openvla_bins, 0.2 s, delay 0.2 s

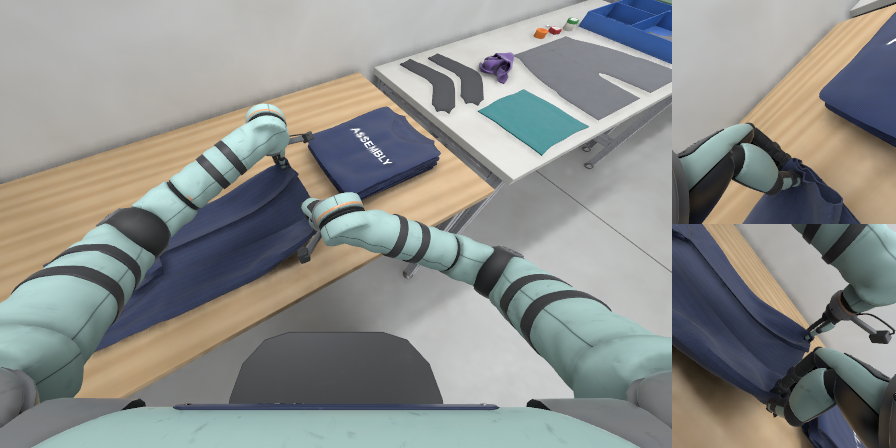R -47 2 573, 2 43 90, -52 -76 38, 0, tips 12 25 104, 17 36 103, 3 35 103. L -150 -169 675, 9 51 85, 45 74 -49, 0, tips 12 -27 105, 17 -40 105, 3 -40 107. Base. Head 0 53. Camera 1375, 0 -52 -86

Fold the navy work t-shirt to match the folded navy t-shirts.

121 122 114 128 129 124 0 128 128 128 128 128 128 128 128 128 122 123 113 133 131 126 0 128 128 128 128 128 128 128 128 128 128 128 128 128 128
